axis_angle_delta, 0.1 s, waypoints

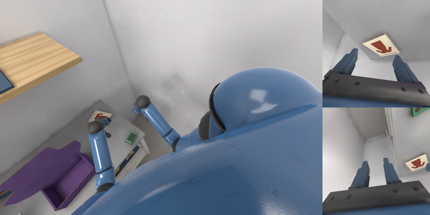R 517 -133 993, 40 8 -91, -18 98 0, 36. L 601 121 959, 60 -2 -80, 6 100 2, 86. Base. Head -34 57. Camera 89 -39 1675, 45 -30 -84, -56 -83 0

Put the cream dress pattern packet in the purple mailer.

right position: 0.0 0.0 0.0; rotation: -0.62 -0.79 0.02 0.3
left position: 2.8 0.8 -1.0; rotation: -0.18 -0.45 -0.87 3.9
base: 0.0 0.0 0.0
